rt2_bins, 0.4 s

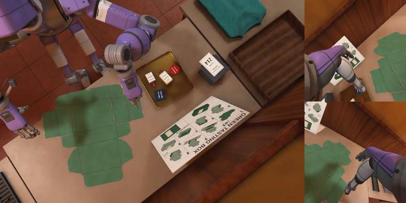R 449 -182 300, 0 0 -100, 100 0 0, 96, tips 15 -12 123, 21 106 124, 4 106 125, -13 107 122. L 522 237 292, 0 0 -100, -100 0 0, 72, tips 15 12 123, 15 -105 124, 6 -44 79, -10 -40 72. Base. Camera 711 245 1179, -14 6 -99, 42 91 0

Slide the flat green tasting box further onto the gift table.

0 138 129 110 133 134 144 0 128 128 128 128 128 128 128 128 128 128 128 128 125 122 114 127 127 112 65 128 128 128 128 128 128 128 129 125 128 128 126 128 128 128
